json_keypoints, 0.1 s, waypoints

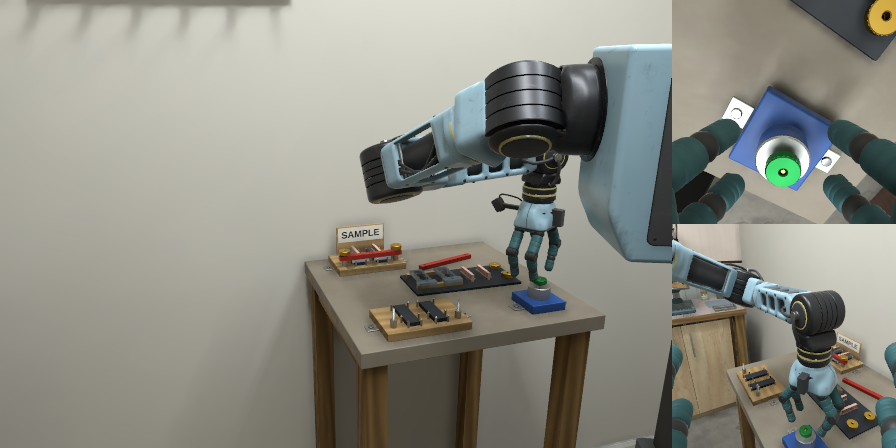R 337 -80 317, 7 100 -7, 100 -7 0, 112, tips 19 -66 131, 19 66 131, -19 66 131, -19 -66 131. L 404 137 74, 0 0 -100, 81 -59 0, 49, tips 19 32 131, 19 -33 131, -19 -32 131, -19 33 131. Base. Camera -623 359 468, 94 15 -29, 15 -99 -2
{"right": {"points": [328.9, -199.8, 325.1, 271.5, -75.8, 316.6, 402.8, -84.9, 316.8], "thumb": [18.6, -65.8, 131.2], "index": [18.6, 65.7, 131.2], "middle": [-18.6, 65.7, 131.2], "ring": [-18.6, -65.7, 131.2]}, "left": {"points": [404.3, 137.3, 194.1, 432.0, 116.9, 74.0, 376.0, 157.5, 74.2], "thumb": [18.6, 32.5, 131.1], "index": [18.6, -32.9, 131.2], "middle": [-18.6, -32.3, 131.0], "ring": [-18.6, 32.5, 130.6]}, "base": [0.0, 0.0, 0.000]}

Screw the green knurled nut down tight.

{"right": {"points": [329.1, -199.6, 325.1, 271.7, -75.7, 316.5, 403.0, -84.7, 316.8]}, "left": {"points": [385.7, 138.4, 193.3, 415.4, 154.9, 73.1, 355.0, 121.3, 73.4], "thumb": [18.6, 32.3, 131.1], "index": [18.6, -33.6, 131.2], "middle": [-18.6, -32.6, 131.0], "ring": [-18.6, 32.2, 130.7]}, "base": [0.0, -0.5, 0.000]}
